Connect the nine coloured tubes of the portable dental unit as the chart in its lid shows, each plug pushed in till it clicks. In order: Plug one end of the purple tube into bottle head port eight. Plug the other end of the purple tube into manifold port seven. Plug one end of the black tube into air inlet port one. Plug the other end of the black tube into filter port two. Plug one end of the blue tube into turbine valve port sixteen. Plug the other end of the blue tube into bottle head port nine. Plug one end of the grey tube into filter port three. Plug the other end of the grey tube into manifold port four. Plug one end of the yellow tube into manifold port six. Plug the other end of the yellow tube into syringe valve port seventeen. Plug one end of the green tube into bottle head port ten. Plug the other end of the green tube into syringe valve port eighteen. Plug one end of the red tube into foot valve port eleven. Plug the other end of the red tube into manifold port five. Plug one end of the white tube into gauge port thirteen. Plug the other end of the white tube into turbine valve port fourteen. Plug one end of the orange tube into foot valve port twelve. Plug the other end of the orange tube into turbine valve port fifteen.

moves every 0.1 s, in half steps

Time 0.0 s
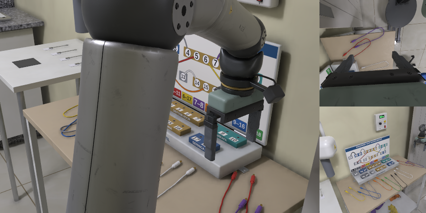C526 R539600413500600500420500440110e496515337

hold
B502500497
B508500488
B517500475
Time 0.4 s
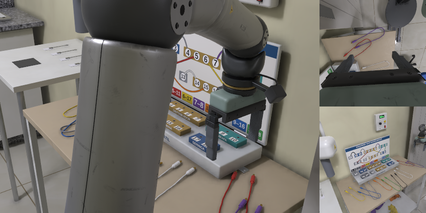C526 R540600413500600500418500442110e496515338

B525500463
B532501453
B539503444
B545506437
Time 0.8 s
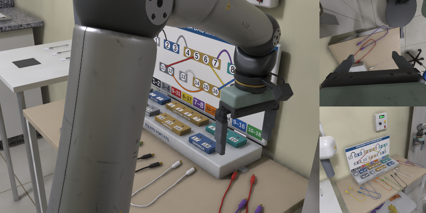C526 R547600417500600500410500455110e492515348

B548508431
B550510427
B551514425
B550517425
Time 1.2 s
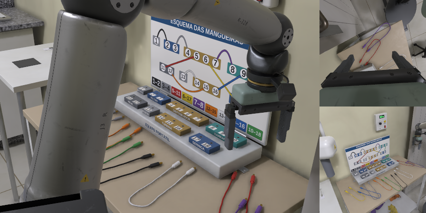C526 R553600418500600500403500477110e485515364

B548519428
B543520433
B537520439
B531519447
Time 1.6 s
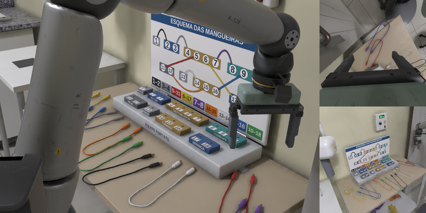C526 R554600416500600500400500495110e477515377

B525517456
B518513466
B511509478
B504504490
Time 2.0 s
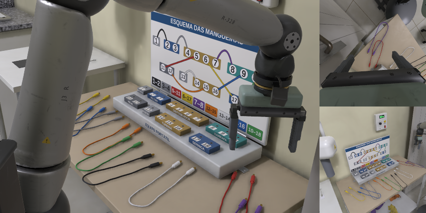C526 R554600413500600500400500506110e473515383

hold
hold
hold
hold
hold
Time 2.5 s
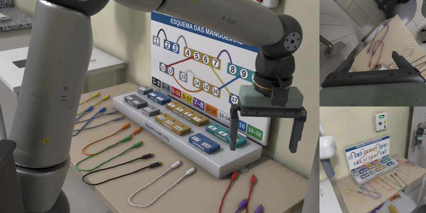C526 R555600412500600500400500506110e473515383

R493498513500498500460
R484496528502494499460
R476496541504482495460
R471498550505468491460
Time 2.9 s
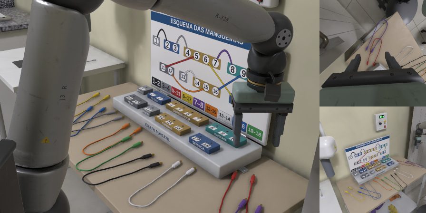C526 R551600418502600501400502499069e471514383

R465500562508450484460
R458500573509434478489
R454500578506426472500
R454502581504422469500
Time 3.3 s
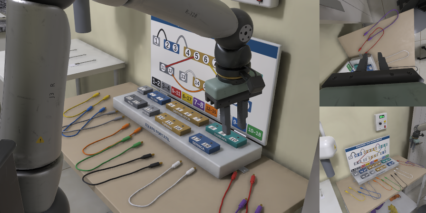C526 R542600433515598511413518455028e462513380

R453504584503422468500
R453506584499424466500
R454506581495424461500
R454508581493426458500
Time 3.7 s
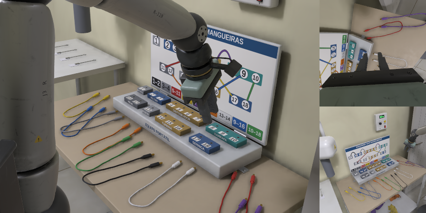C526 R532601452531592523461535415028e456512378

R452512582490428457500
R454516581486430455500
R455518580483434452500
R454522578481438452500
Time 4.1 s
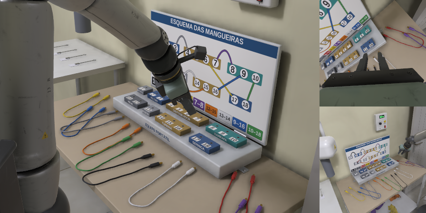C526 R522604470546582535523527406028e456512381

R457524576480444455500
R459524574483450458500
R463520566487466470500
R469516554493484485500
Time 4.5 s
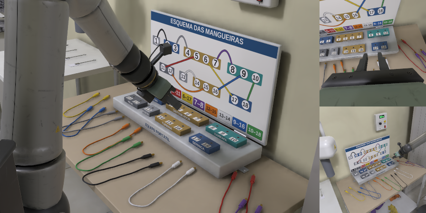C526 R513609485554572542558504419028e459514391

R483508533
hold
R500500500
hold
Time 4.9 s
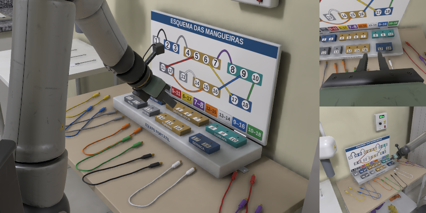C526 R510611490556571543561500421028e460515395

R502500499
R509498488503502500500
R518496474504504502500
R530496460514516512500
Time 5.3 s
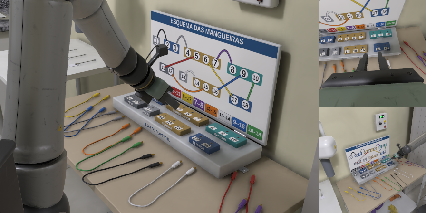C526 R513611487555571544559504419028e460514393

R539500450526528520500
R548502441537542532500
R551502435547554542500
R553504434551558547500
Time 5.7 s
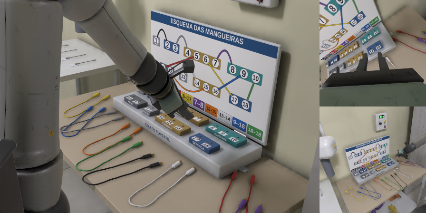C526 R523611473552571547522542412028e458513385

R552506437548556546500
R536506458532540531500
R515504481514518515500
R505502491508508507500
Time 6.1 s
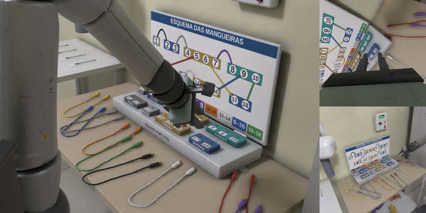C526 R530612465550571550491561421028e458512381

R507502492505506504500
R505502494504506505500
R505502494505506506500
R505500494505506506500
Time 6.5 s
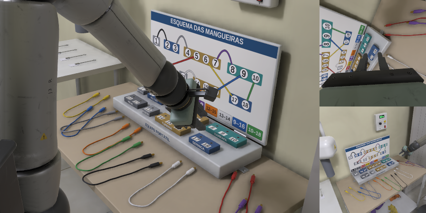C526 R531612464549572550484564424028e458512381

R505502494505506504500
R505502494505506504500
R507502492505506504500
R507502492506506505500
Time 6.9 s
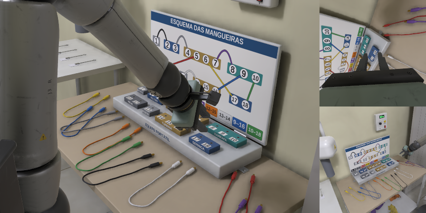C526 R532612462549572550478565428028e458512381

R505500494506506505500
R505500494505506504500
R505502494505506504500
R505504494506508505500e510500493
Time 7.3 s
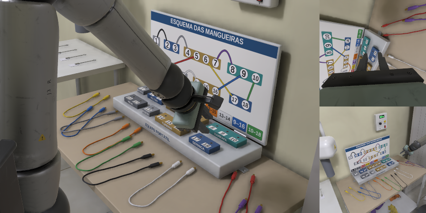C526 R533613461548572550472567431028e458512380

R505504494506506505500e511500491
R508502491508508507500e514500489
R510502490508510507500e513500487
R509502488509510508500e515500486
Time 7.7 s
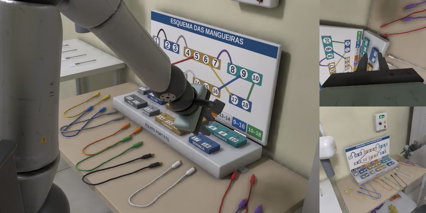C526 R535613459548572551467568435028e460512379

R512502486511512511500e518500481
R515504483514516515500e523500477
R515504481514516515500e525502476
R514504482513516513500
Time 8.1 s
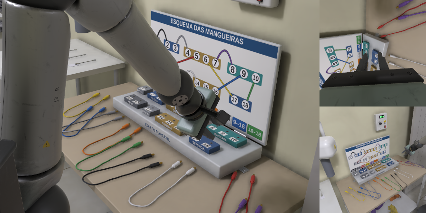C526 R537614456547572552454570445028e464513375

R513504485513516513500
R513506485513514513500
R513506485511514511500
R517508479515520516500
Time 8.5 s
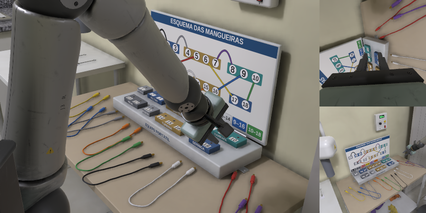C526 R540615452546571553441569459028e469513370

R529518462527536532500
R546528445539552548500
R549536439541558554500
R548540441541558554500
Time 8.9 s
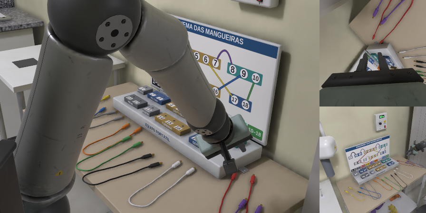C526 R550622441542571556412547506028e483519354

R546546445540558555500
R545550447537556555500
R538550458530544545500
R532550466522532531500
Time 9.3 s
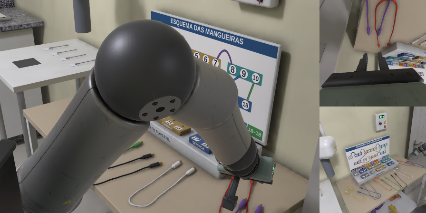C526 R559633430537571560412506547028e498531339

R524546479511518517500
R515538491
R506520498
R502506499
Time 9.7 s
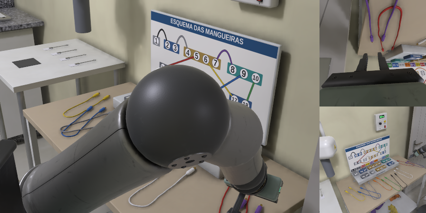C526 R562640428537571560415500552028e506540332

hold
hold
R502510503500500500495
R505524506
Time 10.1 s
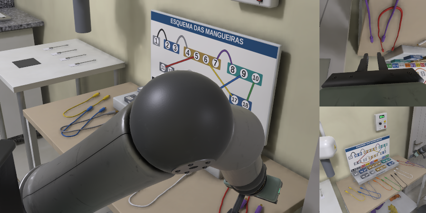C526 R562641428537571560415500552023e507542332

R507536510
R507544512
R507550512
R506548508
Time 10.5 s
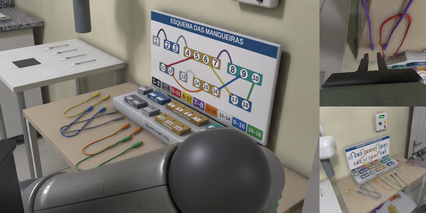C526 R564651431537571560415500552023e516555327

R504538505
R501528502
R500516500
hold
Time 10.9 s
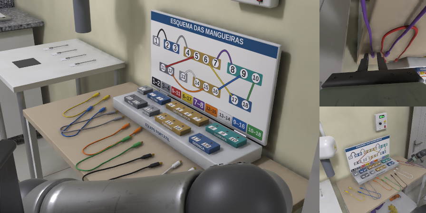C526 R564656431537571560415500552023e521563325

hold
R500500500500500500477
hold
hold
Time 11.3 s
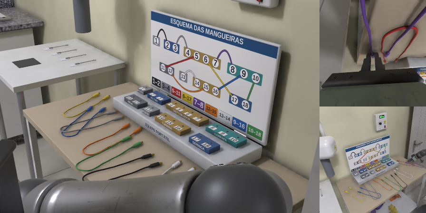C526 R564656431537571560415500552010e521563325

hold
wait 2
R500482500
R500464503
R498450507
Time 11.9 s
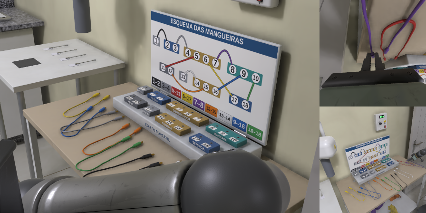C526 R564653431537571560415500552010e519559326

R497438515499498498500
R493428530490488487500
R491426545481476472500
R488434560468462459500
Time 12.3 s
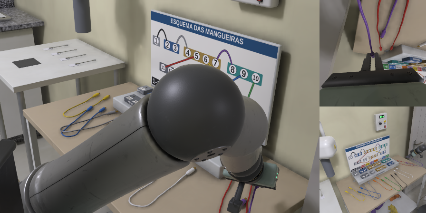C526 R563639436538571559412509546010e509540339

R484446571460452448500
R478458580456448446500
R475466579453448448500
R471470583451448449500e442460618
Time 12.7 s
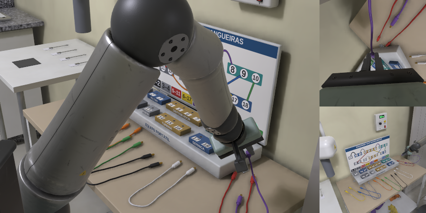C526 R559629452545572552414551503010e497524367

R469474582452448451500e456480594
R469484582449448453500e471492583
R469488587447448455500e489504574
R471490590443446455500e499512571
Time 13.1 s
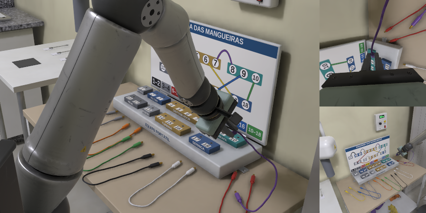C526 R552623473554573543453568444010e490522386

R478492590441446457500
R485496595441446459500
R494498593441446462500
R498502592439446464500
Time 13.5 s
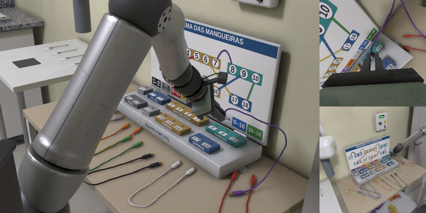C526 R548622491560572534496545411010e495528402

R501508590442448467500
R504518580453460475500e526556570
R506524566469474483500e522552559
R506530544485486491500e514538542
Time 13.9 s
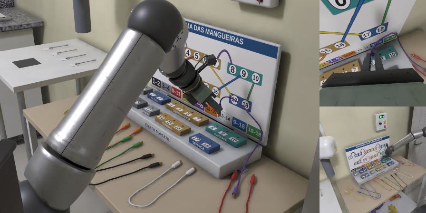C526 R549626512565571526535502406010e500540418

R503532523e510526525
R502522509
hold
hold
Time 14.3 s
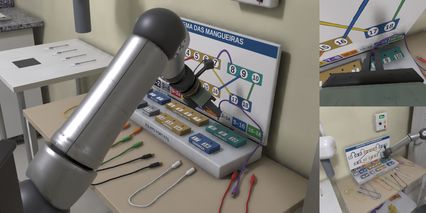C526 R549631515566571526537500407010e502544421

hold
hold
R497512500
R497522500497498500500
R499524498
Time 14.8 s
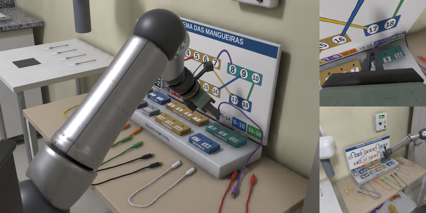C526 R549633515565571526538499407010e502545422

R500518500
R500516500
R500516500
R502516499
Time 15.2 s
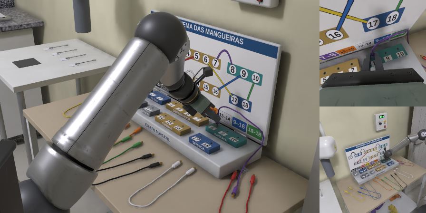C526 R549637515565571526538499408010e502546424

R500516500
R500520500
R500520500
R500522500
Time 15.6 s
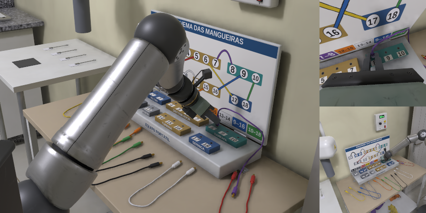C526 R549638515566570527538499407010e502547424

R500524500
R500518500
hold
R500508500
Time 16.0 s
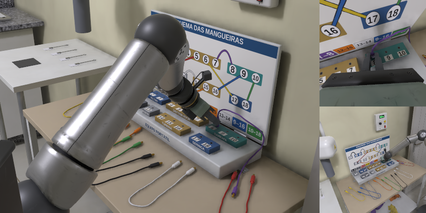C526 R549639515567570527538499407010e502547425

R500502500
hold
R500500500
hold
hold
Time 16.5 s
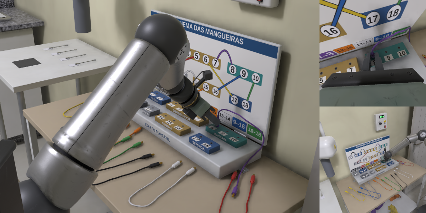C526 R549639515566571526538499408010e502547424

R500500500500500500513
hold
hold
hold
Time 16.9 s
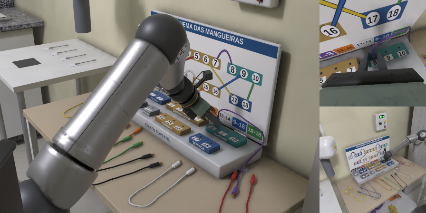C526 R549639515566571526538499408023e502547424

R496494498500500500504
R490482493
R482468486e493478480
R477458480501502502500
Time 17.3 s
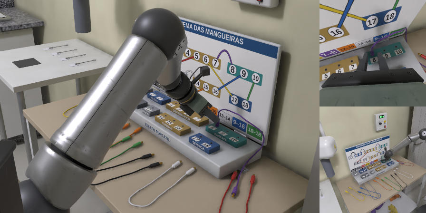C526 R546634513565571526538499407027e501544422

R479456466503514510500
R477458450508534524500
R482470438514554535500
R490482432515568539500
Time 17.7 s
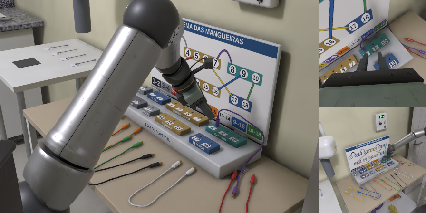C526 R542626501557581514507512401027e498537414

R499492430512576539500e517498477
R506500430508580537500
R514504429504582532500
R516506429501584527500
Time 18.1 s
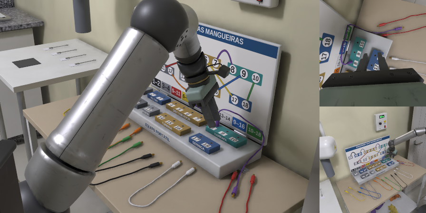C526 R543626485535593491446512417027e501536410

R519508430495586524500
R523510432489586519500e532528506
R524514433485586514500
R524516433480584510500
